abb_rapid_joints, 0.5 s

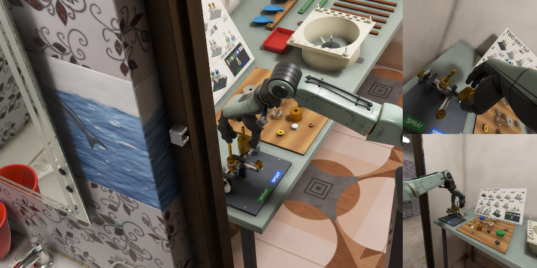R joints -79 2 110 -8 -76 12, 186 495 104, 0 0 -100, 41 91 0, 47, tips 19 22 149, 31 88 150, 8 88 150, -13 50 71. Torso joints 789. Camera -1084 283 1347, 71 18 -68, 15 -98 -10
MoveAbsJ [-78.8,2.0,110.0,-8.0,-75.8,12.2], vmax, fine, tool0;
g_MoveTo 46.7;
Set_thumb [19.2,22.0,148.6];
Set_index [31.3,87.8,150.1];
Set_middle [8.3,87.8,150.0];
Set_ring [-13.4,49.8,71.0];
Set_torso [788.7];

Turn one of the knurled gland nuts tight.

MoveAbsJ [-78.7,3.0,108.8,-7.9,-75.5,12.1], vmax, fine, tool0;
g_MoveTo 70.7;
Set_thumb [19.7,11.0,148.6];
Set_index [30.3,100.6,150.1];
Set_middle [8.3,100.5,150.0];
Set_ring [-13.4,48.3,79.4];
